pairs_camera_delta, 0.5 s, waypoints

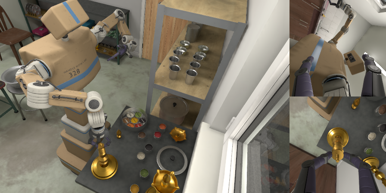R -225 251 958, -8 70 71, 99 -3 14, 25, tips 0 -21 145, 0 20 146. L -214 -300 1288, -49 41 -77, 59 -50 -64, 126, tips 0 75 146, 0 -74 147. Base. Camera 1119, 7 -71 -70

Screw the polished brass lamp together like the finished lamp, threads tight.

R: position x=+0 y=+0 z=+0 rotation rx=-3.1 ry=+29.1 rz=+29.2 grip=-14 thumb thumb_x=+0 thumb_y=+21 thumb_z=-9 index index_x=+0 index_y=-32 index_z=-16 | L: position x=+0 y=+0 z=+0 | base forward=+0 left=+0 turn_left=+0.0
